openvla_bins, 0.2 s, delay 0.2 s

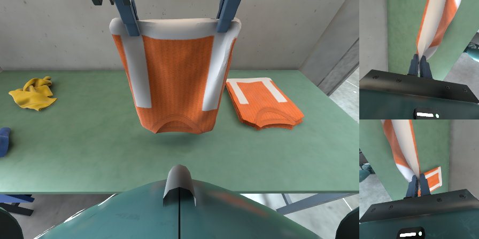R 81 -183 261, -1 27 96, -2 -96 27, 8. L -87 -177 263, -2 28 96, 2 96 -28, 7. Base. Head 0 48. Camera 1282, 0 -67 -74

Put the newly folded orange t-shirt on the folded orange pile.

128 128 128 128 128 128 18 128 128 128 128 128 128 13 132 99 128 128 128
